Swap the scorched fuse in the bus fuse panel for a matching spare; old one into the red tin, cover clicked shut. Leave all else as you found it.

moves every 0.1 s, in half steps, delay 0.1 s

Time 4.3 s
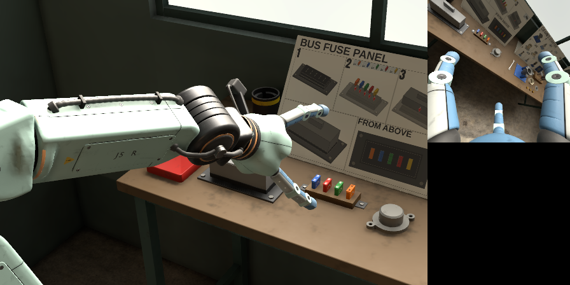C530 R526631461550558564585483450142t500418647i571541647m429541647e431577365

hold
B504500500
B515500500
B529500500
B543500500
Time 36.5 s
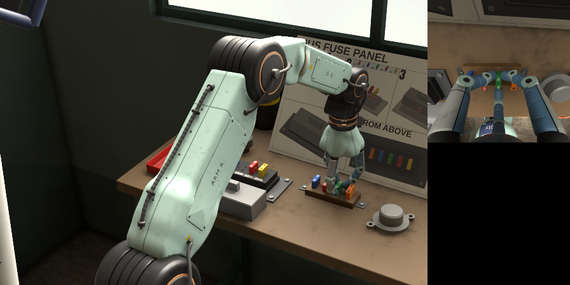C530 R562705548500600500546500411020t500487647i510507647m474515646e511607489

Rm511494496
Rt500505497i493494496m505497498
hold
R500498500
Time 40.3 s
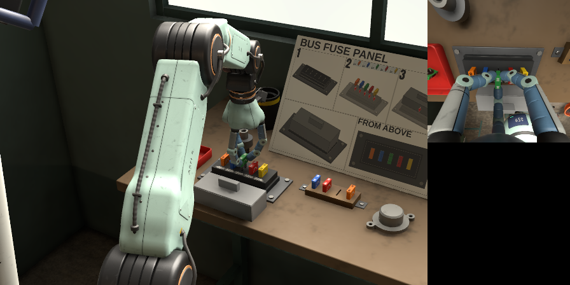C530 R509698570500600500548500412018t500487646i510505646m476513645e487601494

R500508500
R500506500
Rt501509496i493492495m505497499
R500500500t501510495i491490493m507496497
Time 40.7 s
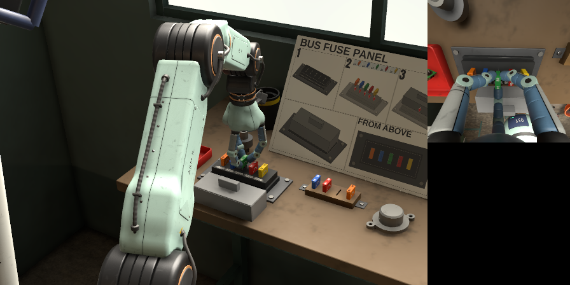C530 R509699570500600500548500412018t500487646i510505646m476512645e487601494

hold
hold
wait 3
R500504500t501507496i494493495m502499499
R499508499
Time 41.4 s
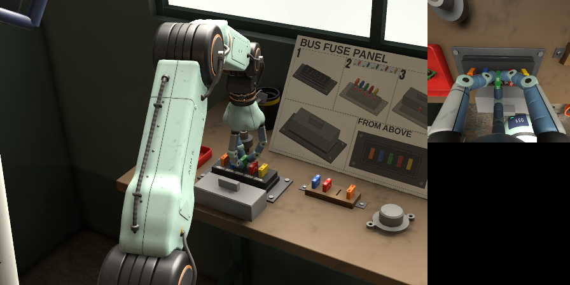C530 R509699570500600500548500412017t500487646i509505646m477512645e487601494

R499510499t501508496i494492495m503498499
R500512500t501509496i492491495m505497499
Rt501510495i491491494m506496498
Rt501510495i491490494m506496498
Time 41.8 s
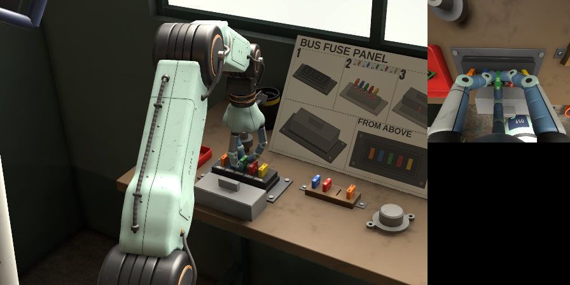C530 R509700570500600500548500412016t500487645i510504645m477512645e487602494

Rt501510495m505497498
Rt501510495
R500504497t501507497i493493496m503498499
R500502497t500503499i498498499m501499500
R500500497t500499500i501501500m499501500
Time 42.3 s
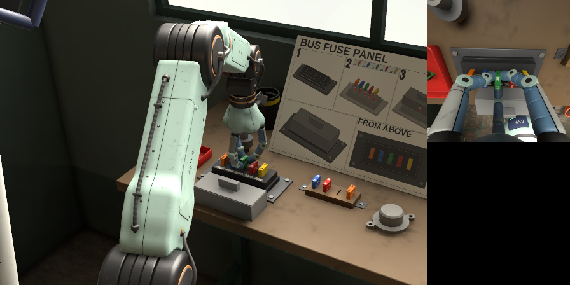C530 R509700570500600500548500412016t500487646i510504645m478511645e487602494

R499498499t500497500i503502500m497502500
Rt500495500i504503500m495503500
R500494500t500484500i516511500m491506501
R500488500t500481501i519513501m494504502
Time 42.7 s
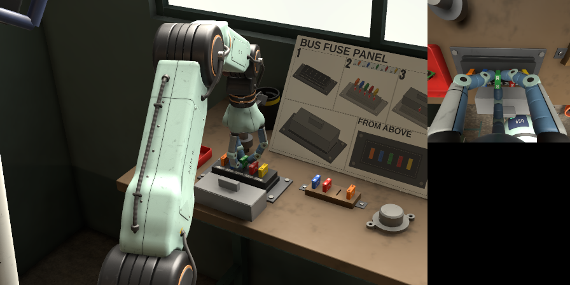C530 R509700570500600500548500412023t500484645i512505645m474513645e487601494

R500484500t500481501i519514501m499502501
R499482501t500483502i515512502m504499501
R499482501i502502501
R501482501500502500500t500502501i496497501
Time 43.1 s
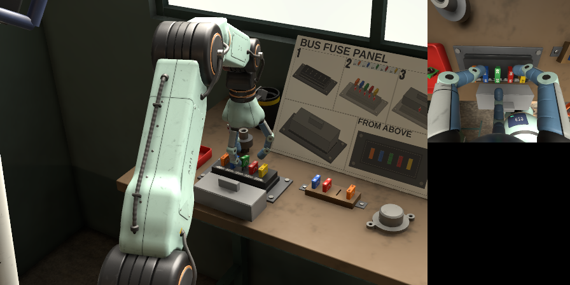C530 R509696570500600500548500412053t500465646i531518646m471516646e487600493

R504484504t500507500i494496500
R505490511t500507500
R508496517500502500500t500504500
R510500519i499499500
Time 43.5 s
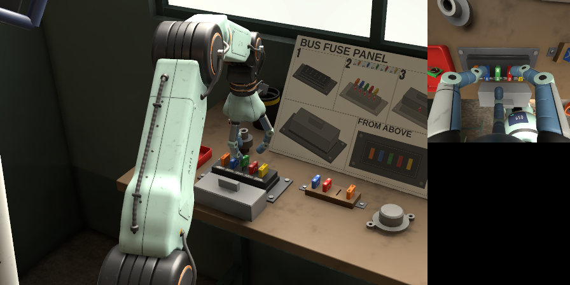C530 R510693571500600500547500412046t500469646i527516646m474515647e487600493

R508504514
R505504509
R504504504
R501502501
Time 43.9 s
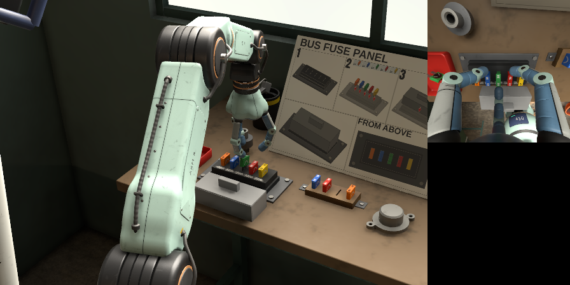C530 R512694574500600500546500411044t500470646i526515646m474515647e488603495

hold
hold
R500506500
R500514500
R500516500
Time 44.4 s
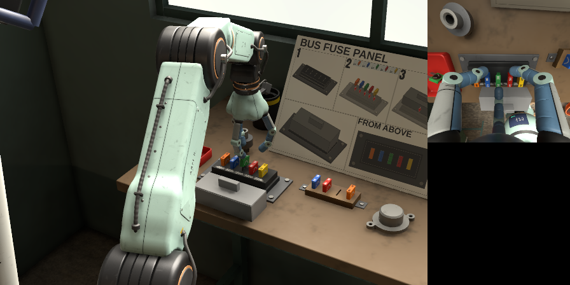C530 R512695574500600500546500411044t500470646i526515646m474515647e488603496

R500516500
R500520500
R501522501m498500501
R501524501
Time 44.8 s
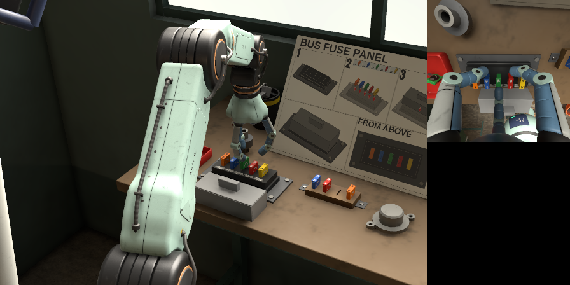C530 R512696574500600500546500411043t500470646i526515646m475515645e489604496

R501524501m498501502
R500518503m498501503
R501518504
hold
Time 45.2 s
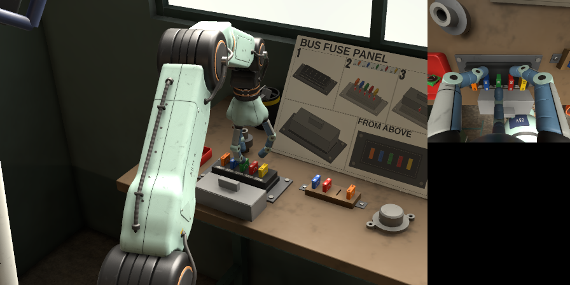C530 R512698574499600499546500411044t500470646i526515646m475515645e489605497

Rm498500504
Rm498500504
hold
Rm497500504
hold
R501510501
R501496501t500502500i497499500m500499503
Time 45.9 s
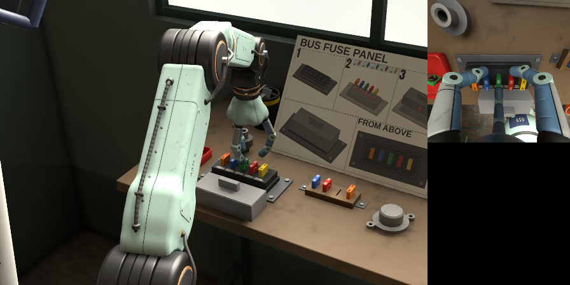C530 R512697574499600499546500411044t500470646i526515646m475515646e489605497

R500476500t500505499i494497499m505497499
R497452494t500512496i485492494m515491492
R486450469501504499500t500501500i500500501m501500498
R474468439500506500500i504502502
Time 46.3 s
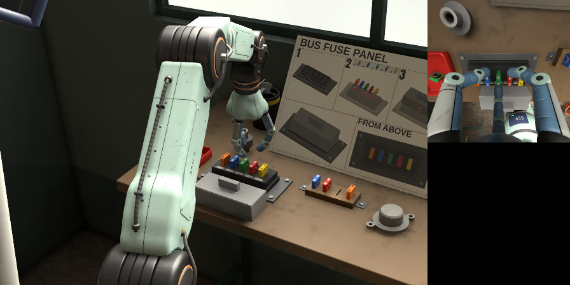C530 R512694574500600500546500411037t500473646i523513646m477513647e488602495

R466486422500506500500t500494502
R465496420500508500500
R469500427
R474502439499506501500
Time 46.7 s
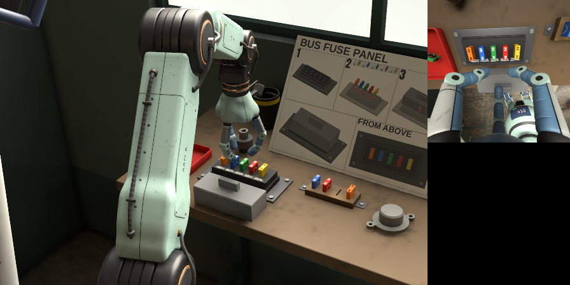C530 R505688558500600501541501409038t500473646i523514647m477513646e483590482

R481502454
R486500469
R493500484499502499500
hold
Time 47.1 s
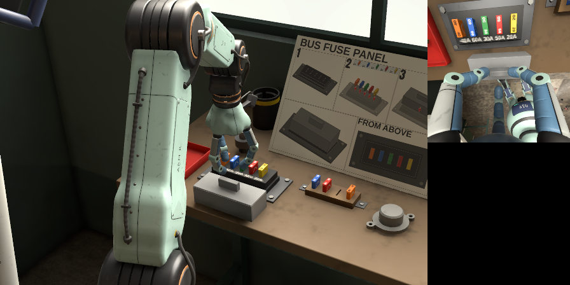C530 R500688547500600501539501408039t500472646i524514647m476514646e481584474

hold
R500514500499502501500
R500526500
R501534499500502500500
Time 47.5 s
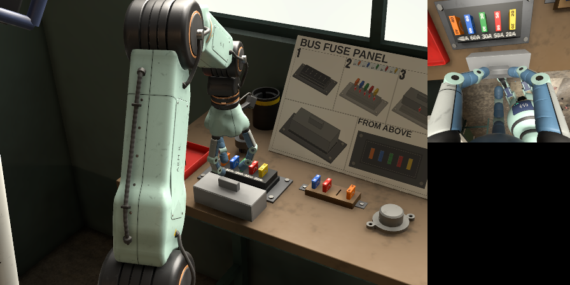C530 R500689547500600500538500407039t500472646i524514647m476514646e481584474

R501536499
R500534500500502500500
R500528500
R499516499
